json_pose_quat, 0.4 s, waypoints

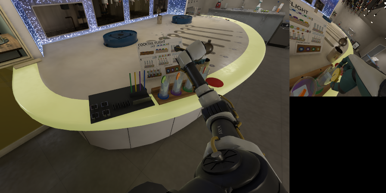R 457 -718 211, 9 -24 -97, 35 -90 26, 30, tips 15 16 124, 15 75 125, 7 45 63, -10 43 56, -22 42 51. Base. Head -35 41. Camera 64 -55 595, 60 -43 -67, -58 -81 0
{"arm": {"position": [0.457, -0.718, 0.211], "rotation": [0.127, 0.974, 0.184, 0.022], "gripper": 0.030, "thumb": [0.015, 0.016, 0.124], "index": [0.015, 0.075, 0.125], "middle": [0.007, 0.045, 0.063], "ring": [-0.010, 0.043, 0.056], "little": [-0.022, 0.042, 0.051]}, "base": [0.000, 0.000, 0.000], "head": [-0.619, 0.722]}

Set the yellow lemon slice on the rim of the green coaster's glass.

{"arm": {"position": [0.458, -0.719, 0.203], "rotation": [0.130, 0.974, 0.184, 0.025], "gripper": 0.014, "thumb": [0.016, 0.028, 0.122], "index": [0.016, 0.064, 0.123], "middle": [0.007, 0.044, 0.063], "little": [-0.021, 0.042, 0.051]}, "head": [-0.617, 0.722]}
